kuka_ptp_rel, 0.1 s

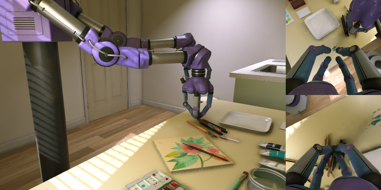R joints 43 -11 47 27 -110 65, 714 -139 782, 1 -2 -100, 93 -38 2, 2, tips 0 -9 177, 13 3 178, 0 12 178, -15 -3 176. L joints 52 -4 42 63 -98 90, 796 53 897, 17 -59 -79, -57 -71 41, 29, tips 0 24 179, 24 0 179, 0 -24 179, -24 0 179. Camera 395 -1041 1117, 7 97 -25, 100 -8 0

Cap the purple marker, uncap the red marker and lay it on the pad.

R: PTP_REL {A1 -1.31, A2 -0.25, A3 2.85, A4 0.29, A5 -1.18, A6 -2.70}
R: GRIP(0.0)
R: SET_thumb({thumb_x 0.0, thumb_y 1.2, thumb_z -0.2})
R: SET_index({index_x -1.1, index_y -0.3, index_z -0.6})
R: SET_middle({middle_x 0.0, middle_y -1.5, middle_z -0.5})
R: SET_ring({ring_x 1.4, ring_y 0.2, ring_z -0.2})
